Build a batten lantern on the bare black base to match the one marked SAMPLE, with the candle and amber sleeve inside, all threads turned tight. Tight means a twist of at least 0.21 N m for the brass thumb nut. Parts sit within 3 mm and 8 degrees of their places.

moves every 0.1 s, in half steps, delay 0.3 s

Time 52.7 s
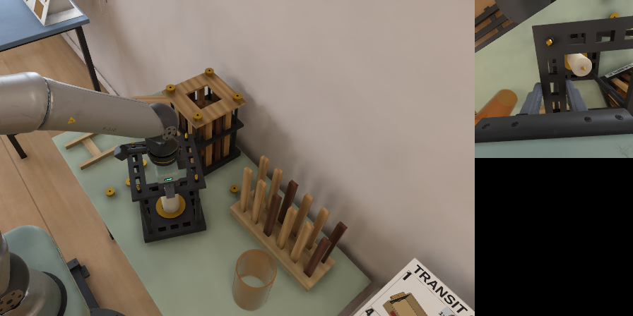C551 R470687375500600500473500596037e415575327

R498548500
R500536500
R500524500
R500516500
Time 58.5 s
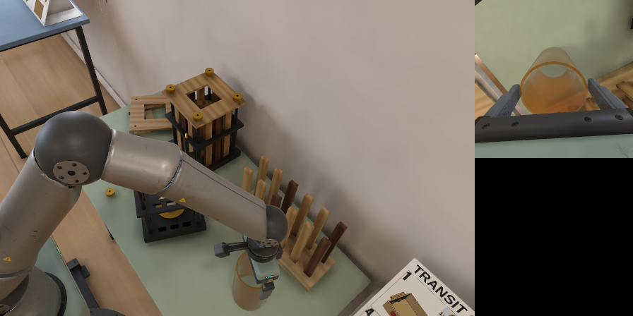C551 R524705332500600500473500596110e453591329

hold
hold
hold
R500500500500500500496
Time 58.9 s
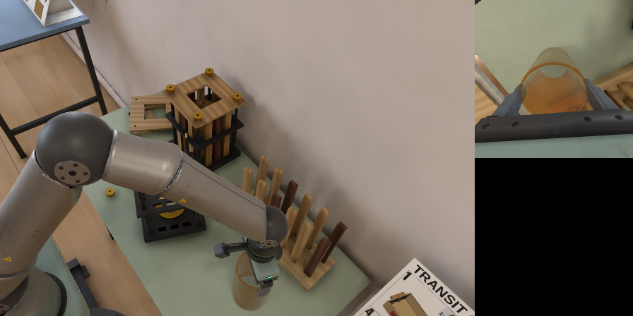C551 R524705332500600500473500596094e453591329

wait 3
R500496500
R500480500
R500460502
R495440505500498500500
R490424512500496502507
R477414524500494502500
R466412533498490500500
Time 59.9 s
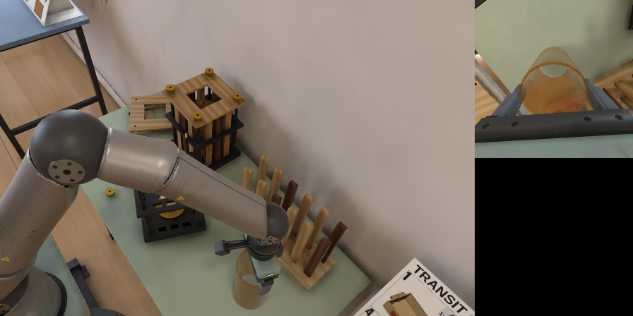C551 R524699332500600500473500596095e449588328

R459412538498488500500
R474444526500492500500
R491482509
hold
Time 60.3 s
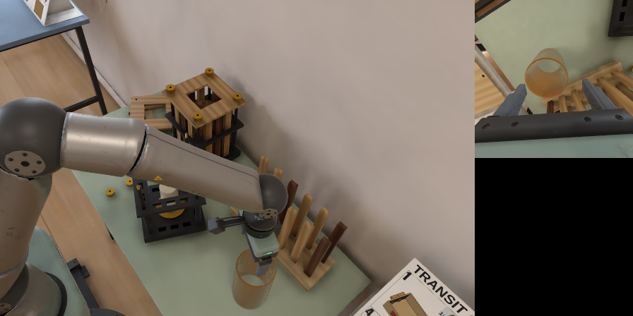C551 R518680338500600500467500594092e436581326

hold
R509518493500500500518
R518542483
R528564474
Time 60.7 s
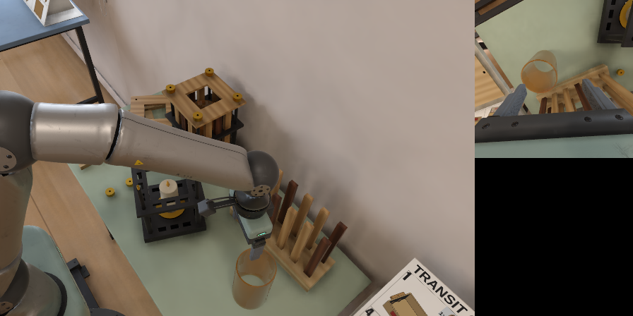C551 R516675340500600500465500594092e434580325

R534574469
R530564473
R520544483
R509520491
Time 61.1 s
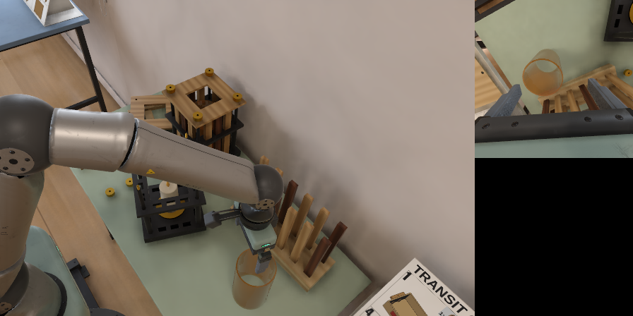C551 R521686336500600500465500594110e443585327

R502506498
hold
hold
R500512500
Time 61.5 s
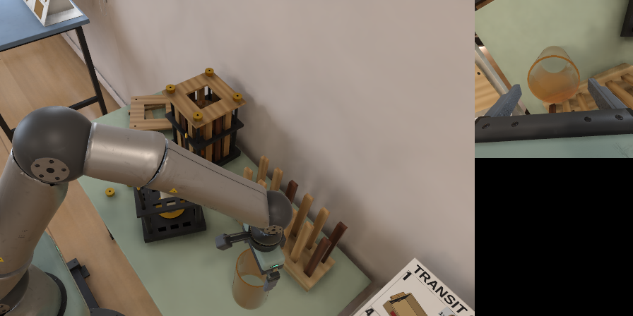C551 R525694332500600500465500594110e448587327

R500526500
R500538500
R500542500
R500536500
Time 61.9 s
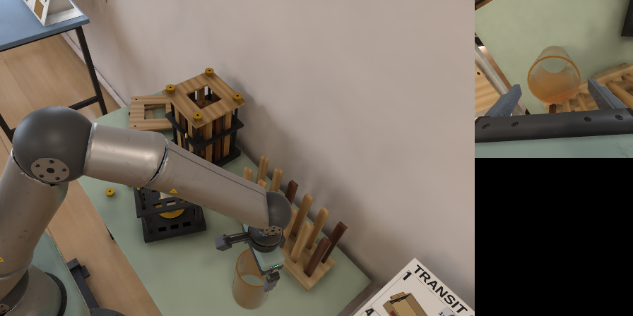C551 R524696333500600500465500594110e449588328

R500526500
R500512500
hold
hold
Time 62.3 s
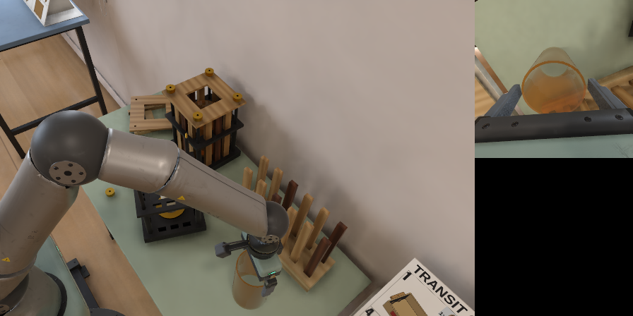C551 R524704333500600500465500594110e453591328

R500500500500500500482
hold
hold
hold
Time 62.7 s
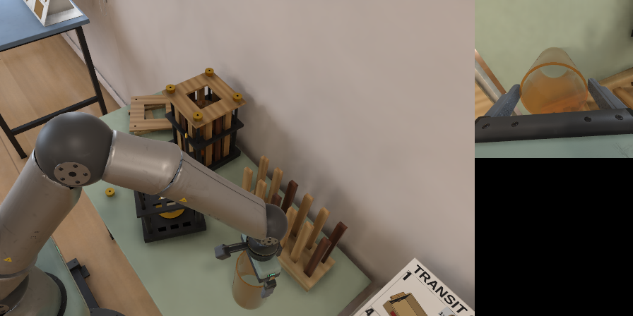C551 R524705333500600500465500594109e453591329

R500500500500500500495
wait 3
R500490500
R500472500
R498450502
R493430507500498500500
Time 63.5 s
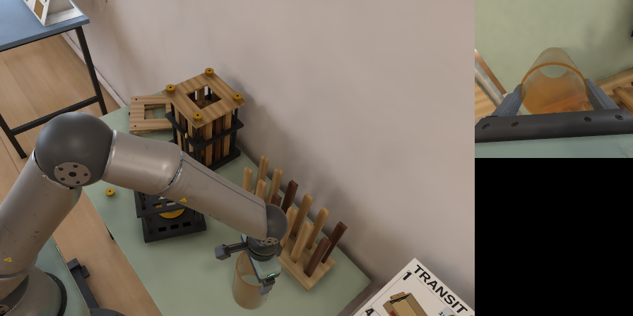C551 R524705333500600500465500594095e452591328

R482418517500496500500
R472410530500492500500
R463410538500490500500
R459410540500490500500
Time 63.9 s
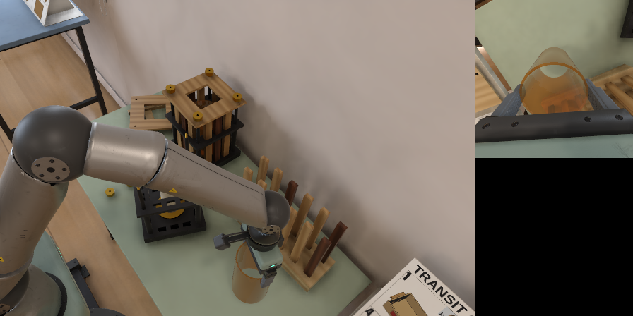C551 R522690334500600500464500593095e445585327

R460410542500490502500
R460412542500488502500
R457414541500488500500
R458412543500490500500
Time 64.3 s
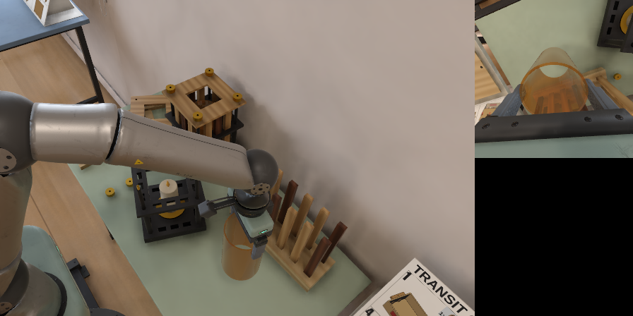C551 R514670343500600500456500590095e431579325

R460412544500490500500
R460412542500490500500
R454416545502488500500
R451422550500486500500
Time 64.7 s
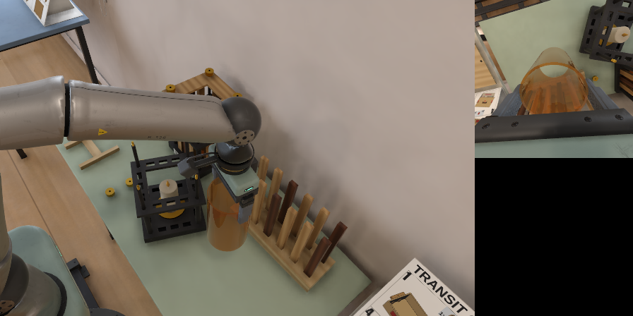C551 R505651353500600499449501586095e421575322

R446434557500484500500
R437452566500484500500
R430470571500482502500
R428488573500480502500
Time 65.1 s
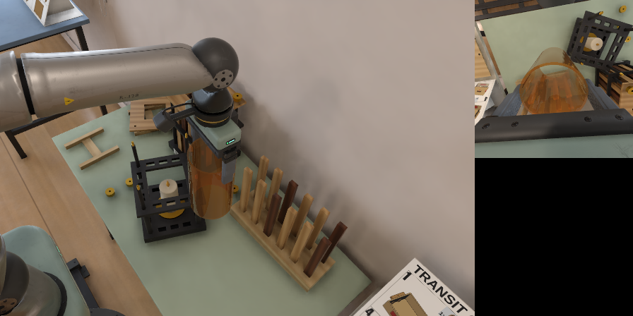C551 R493633364500600500440500580095e414574320

R428510571500482500500
R429530569500482500500
R440550559502484500500
R456574545502488500500
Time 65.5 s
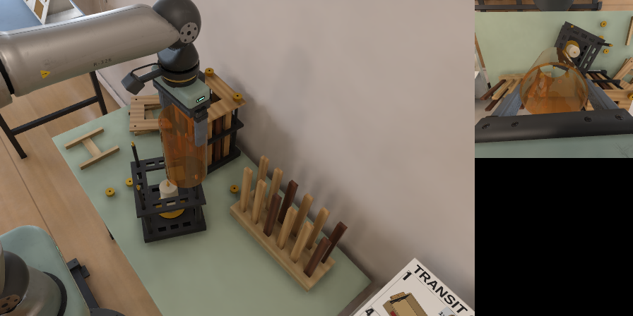C551 R478631380500600499430501571095e410573320

R470590531500492502500
R481596521500496502500
R488584512500498500500
R493562505500498500500
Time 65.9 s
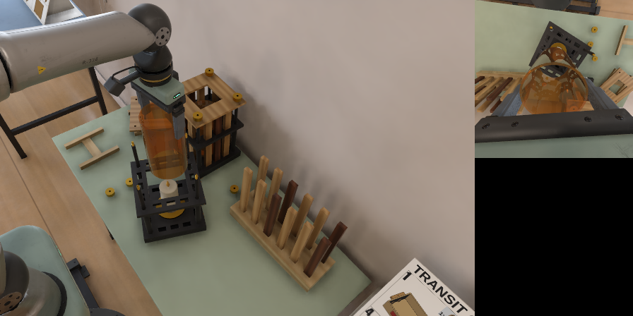C551 R467646391500600500423500564095e410573322

R496536503
R500514500
hold
R500498500
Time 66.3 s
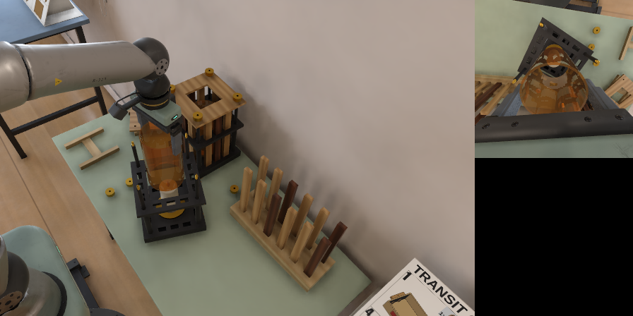C551 R465661393500600500422500563095e412574325

hold
R500506500
R502520500
R502538500
R500554500
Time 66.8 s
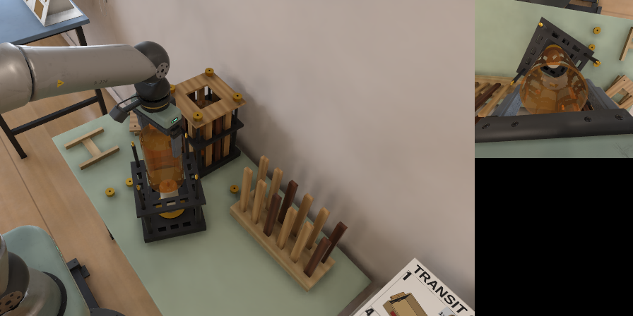C551 R465662392500600500422500563095e412574325

R500564500
R500568500
R500570498
R500570500
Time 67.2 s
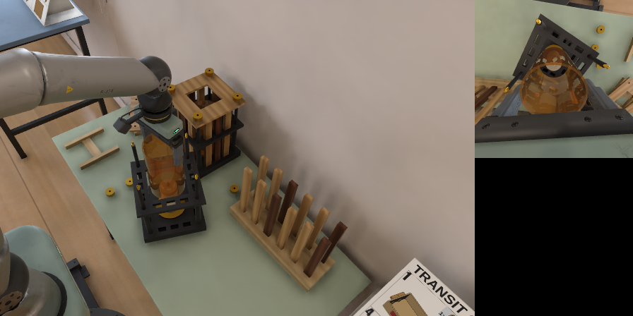C551 R465673393500600500422500563095e415575329

R500566500
R500558500
R500544500
R500528498
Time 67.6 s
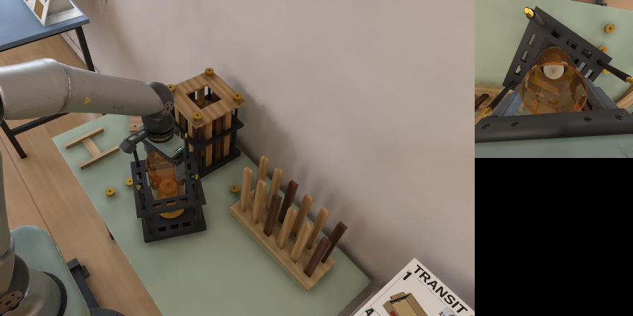C551 R465689393500600500422500563095e420578335

R500518500
R500514500
R500510500
hold
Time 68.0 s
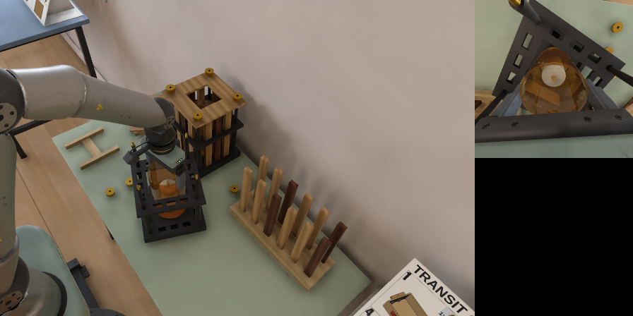C551 R465697392500600500422500563095e423579338

hold
hold
R500500500500500500515
hold
hold
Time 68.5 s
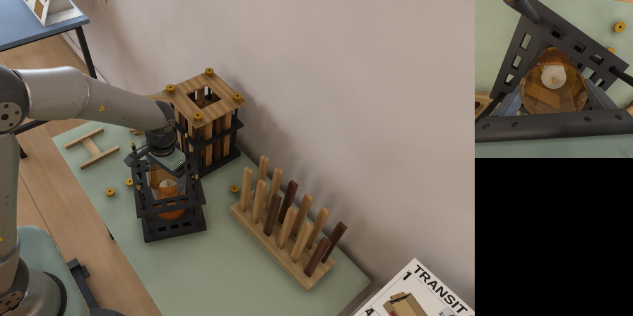C551 R465698393500600500422500563095e423580339

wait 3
R500496500
R500486500e496486503
R500470500e499468504
R500458500e500458500
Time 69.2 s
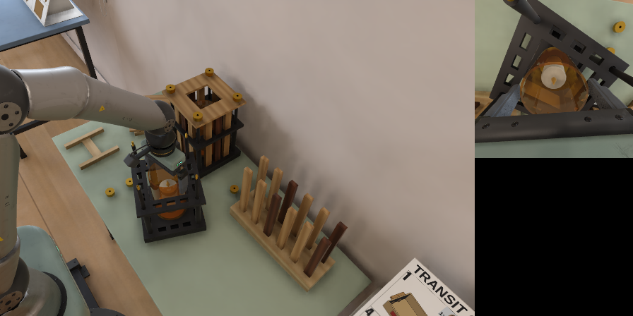C551 R465698393500600500422500563110e423580339

R500450500e497456494
R500450500e495458495
R500458500e498460500
R500462500e500460502
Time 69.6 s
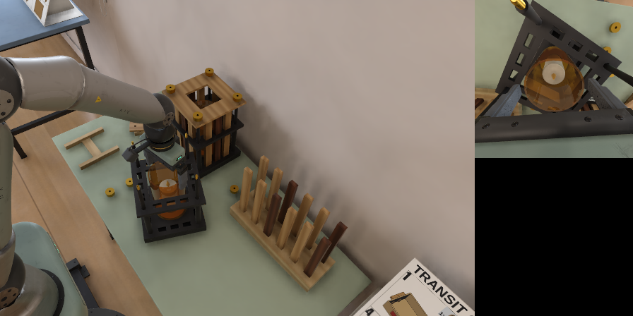C551 R466690392500600500422500563110e423571338

R500460500e500460500
R500460500e500460500
R500462500e500460500
R500464500e502462502
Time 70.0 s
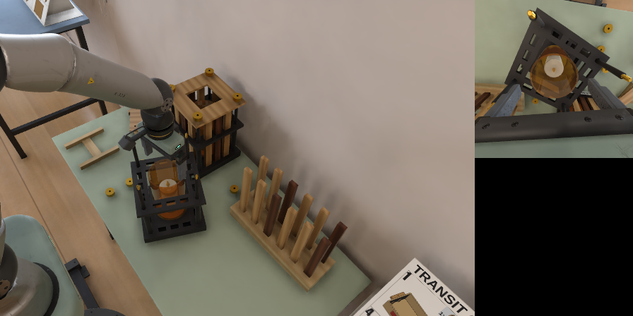C551 R466680392500600500422500563110e422562338

R500474500e505464507
R500488500e505478507
hold
hold
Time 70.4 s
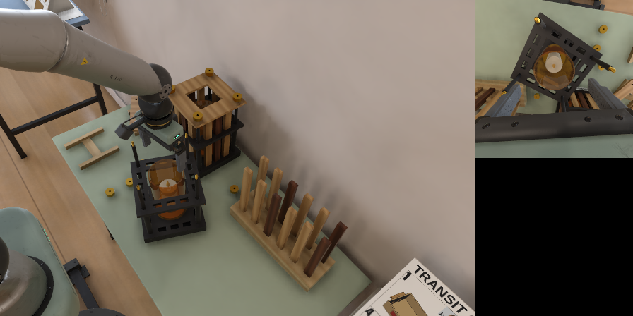C551 R466672392500600500422500563110e423554339

hold
hold
R506498501500506500460
R516498500500516500460
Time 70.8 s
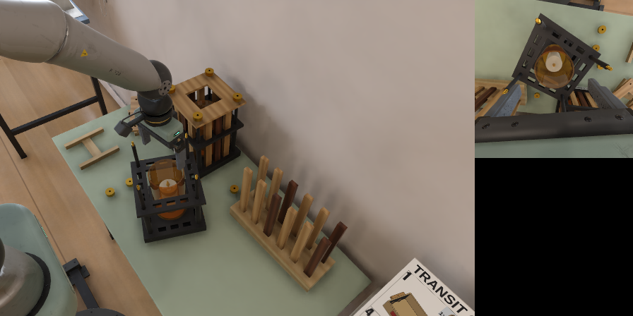C551 R466671392500600500422500563110e423553339

R526498498500524500460
R534498499500530500460
R538496498500534500468
R538496498500534500500
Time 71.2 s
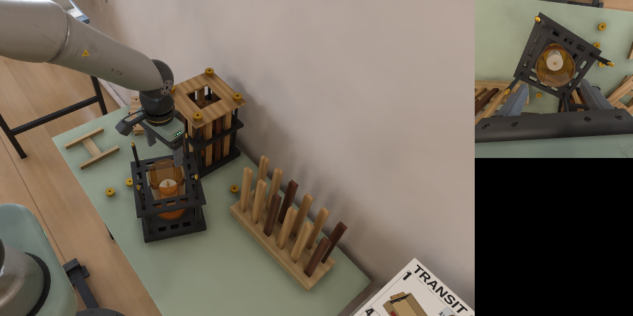C551 R468671392500600500427500569070e424554340

R538496498500534500500
R538498500500536500500
R538498498500536500500
R536496499500534500500
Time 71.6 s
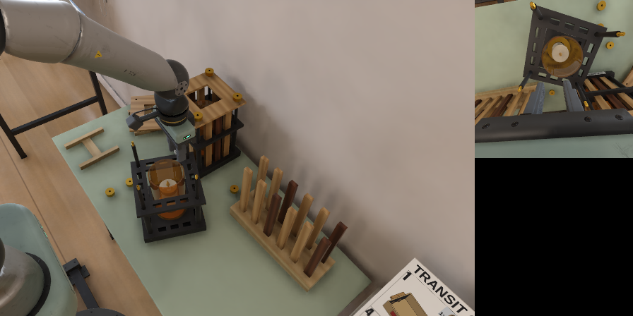C551 R476670392500600500447500585030e427555342

R536496499500534500500
R538498498500534498500
R538498498500534498500
R536500499500534500500
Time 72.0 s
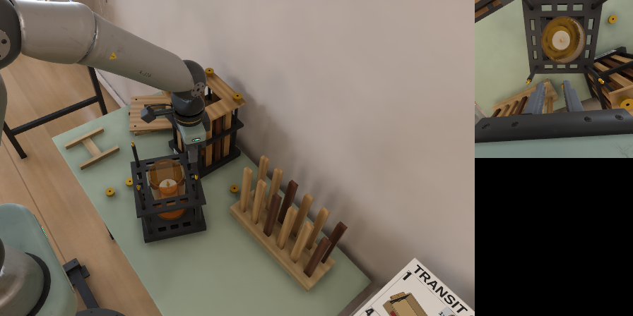C551 R486670392499600500476500597030e430557345

R538502498500534500500
R538506498500534500500
R538508498500534500500
R538510498500536500500
